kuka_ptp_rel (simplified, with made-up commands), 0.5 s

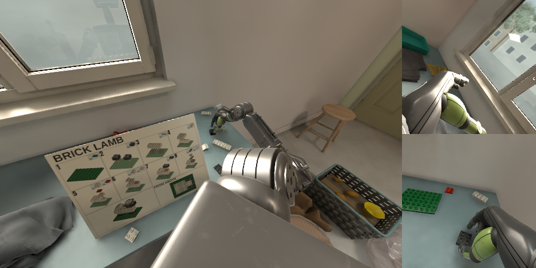R joints -34 39 58 107 59 -67 27, 295 -595 782, 30 27 -92, 67 -74 0, 23, tips 15 20 124, 15 73 125, 6 43 74, -10 40 66, -21 39 59. L joints 29 31 2 134 32 -71 100, 509 203 1088, 62 -77 -12, -78 -63 -2, 96, tips 15 12 123, 21 -106 124, 4 -106 125, -13 -107 122, -28 -104 102. Torso joints 312. Head -59 44. Camera 62 -71 1284, 37 -62 -70, -86 -52 0

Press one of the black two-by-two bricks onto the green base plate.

R: PTP_REL {A1 0.58, A2 -1.35, A3 -2.09, A4 -1.30, A5 -1.05, A6 2.30, A7 -1.26}
R: GRIP(26.7)
R: SET_thumb({thumb_x 0.0, thumb_y -2.1, thumb_z -0.2})
R: SET_index({index_x 0.0, index_y 1.8, index_z -0.2})
R: SET_middle({middle_x 0.0, middle_y 0.0, middle_z 1.8})
